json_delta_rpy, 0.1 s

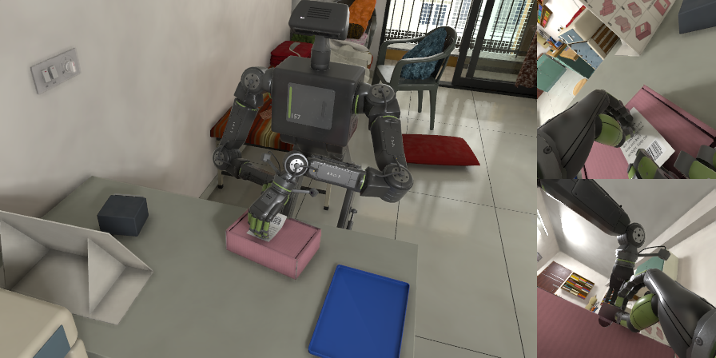R 429 16 892, 97 14 -21, 21 -4 98, 33, tips 15 22 124, 24 70 126, 6 70 125, -10 40 66, -21 39 60. L 506 2 870, -6 -5 -100, -91 42 3, 7, tips 15 -35 124, 21 -58 125, 4 -56 124, -12 -59 122, -28 -61 109. Base. Camera 1437 395 1703, -78 -31 -55, -39 92 3

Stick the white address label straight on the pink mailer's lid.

{"right": {"grip": 0.52}, "left": {"grip": 0.11}}
